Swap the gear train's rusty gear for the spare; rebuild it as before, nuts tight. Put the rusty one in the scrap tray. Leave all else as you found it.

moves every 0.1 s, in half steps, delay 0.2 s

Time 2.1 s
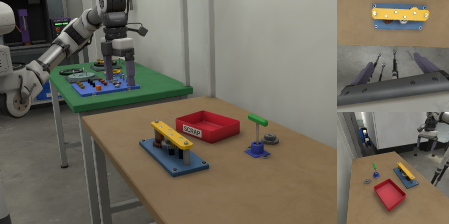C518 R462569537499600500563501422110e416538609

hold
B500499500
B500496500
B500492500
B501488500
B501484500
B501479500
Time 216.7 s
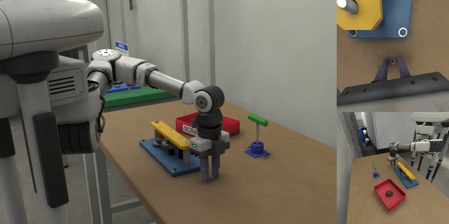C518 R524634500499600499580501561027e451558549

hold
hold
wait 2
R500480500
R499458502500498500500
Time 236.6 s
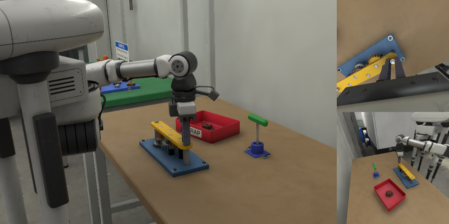C518 R509613517499600499511499401013e426568550

R500500500500464500500
R500500500500422500500
R498500499500398500500
R500500500500390500500e493456490
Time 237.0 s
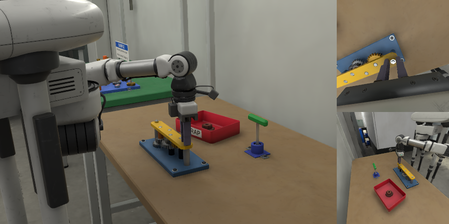C518 R509613517499600499529500404019e425567549

R500500500500390500500
R500500500500390500500
R500500500500390500500
R500500500500390500500
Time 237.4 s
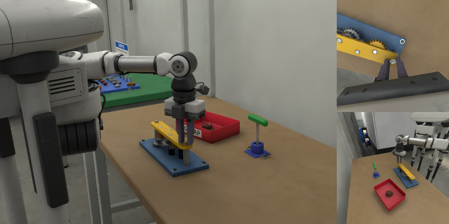C518 R509613517499600500584500445019e424558547

R501500498500390500500
R501500498500390500500e498488496
R500500500500390500500
R500500500500390500500e499504502
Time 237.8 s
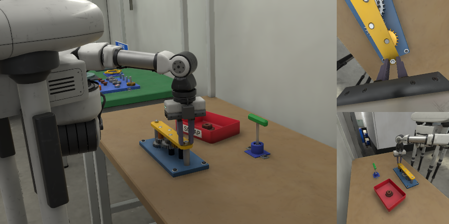C518 R509613517499600500595501532019e423550545

R500498500500390500500e499502502
R500500500500390500500e499510504
R499500502500390500500e500502500
R500500500500390500500e497500500
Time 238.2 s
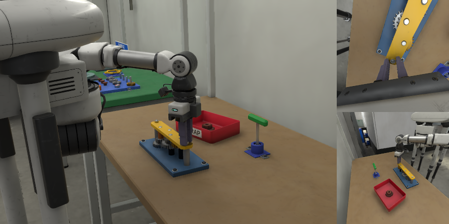C518 R509613517499600499543501590019e423549545

R500500500500390500500e500500500
R500500500500390500500e500494497
R500500500500390500500e500502500
R500500500500390500500e500494497
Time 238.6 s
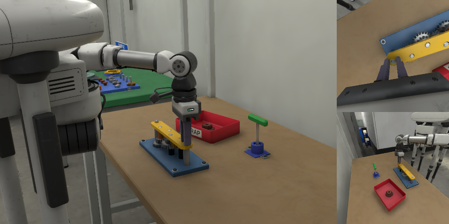C518 R509613517499600499464501593019e423550545

R500500500500390500500e503502500
R500500500502390501500e503498500
R500500500502390501500e502508504
R500500500500390500500e500502500
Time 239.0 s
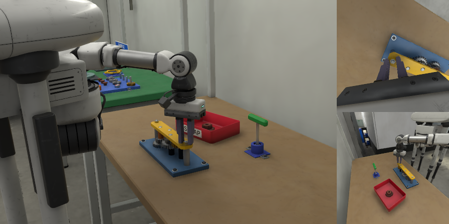C518 R508613517499600499408500539019e423549544

R500500500500390500500e498498499
R500500500500392500500e500500500
R500500500500426500500
R500502500500468500500
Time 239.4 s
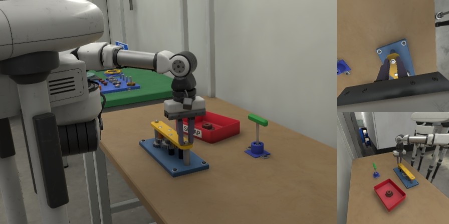C518 R508613517499600499408499461019e423549545

hold
R500500500500500500490
hold
hold
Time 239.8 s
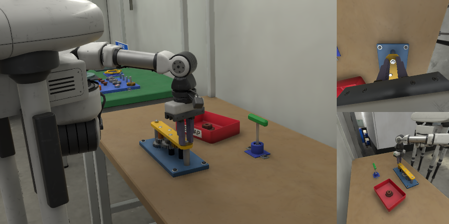C518 R509613517499600499420499440019e423549544

hold
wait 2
R500500500500504500497
R500500500500536500497e502520507
R500500500500578500497
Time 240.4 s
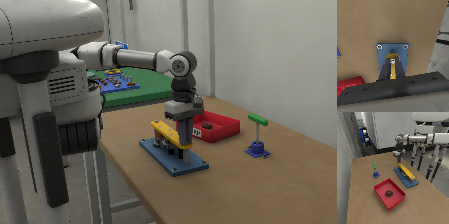C518 R508613517499600499420499440012e423549544

R500500500500604500505
R500500500500610500500
R500500500500610500500
R500500500500610500500e506544512
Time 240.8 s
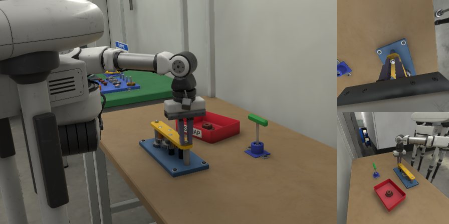C518 R508613517499600499404499474012e424555546

R500500500500610500500
R500500500498610499500
R500500500498610499500
R500500500500610500500e500510503
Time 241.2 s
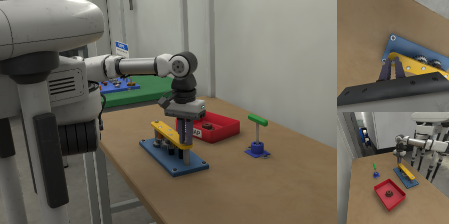C518 R509613517499600500420499560012e425563549

R500500500500610500500e500498500
R500500500500610500500
R500500500500610500500e500500500
R500500500500610500500e498492499
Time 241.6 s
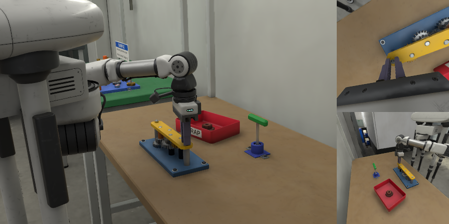C518 R509613517499600499488500599012e426567549

R499500502500610500500
R499500502500610500500e496496499
R500500500500610500500e498492499
R500500500500610500500
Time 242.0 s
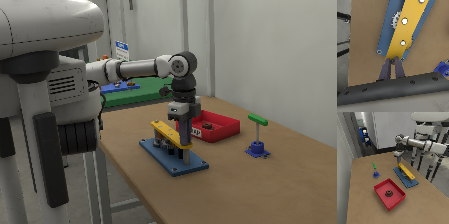C518 R509613517499600500563501578012e426568550

R500500500500610500500e498494499
R500500500500610500500
R499500502500610500500e502510501
R500500500500610500500e498494499
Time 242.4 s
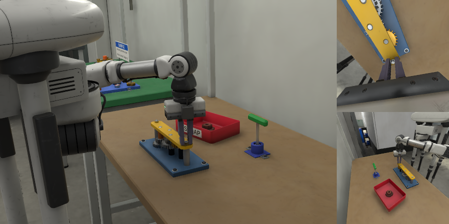C518 R509613517499600500600501508012e426567549

R500500500500610500500e498492499
R500500500500610500500
R500500500500610500500e498494499
R500500500500608500500
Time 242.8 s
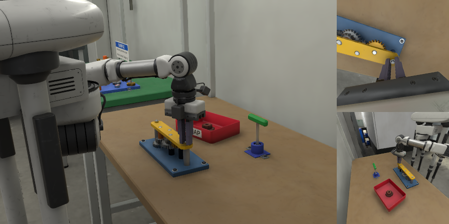C518 R509613517499600500575500434012e426567549

R500500500500574500500e500500500
R500500500500532500500
hold
hold
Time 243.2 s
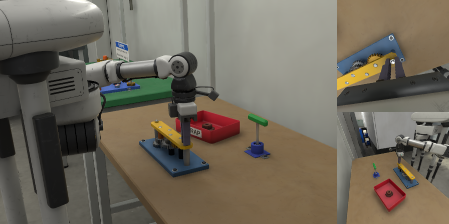C518 R509614517499600500514500401012e426568550

R500500500500498500510
R500500500500500500507
hold
hold
R500500500500496500500
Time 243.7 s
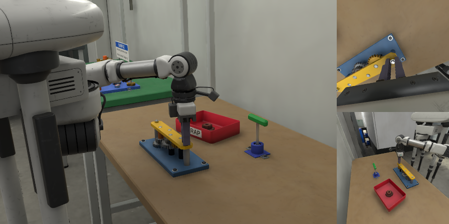C518 R509614517499600500511500401016e426568550

R500500500500464500500
R500500500500426500500
R500500500500402500500
R500500500500396500500
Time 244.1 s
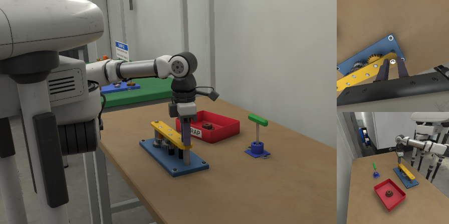C518 R509614517499600500521500402022e426567549

R500500500500396500500
R500500500500396500500
R500500500498396499500
R500500500500396500500
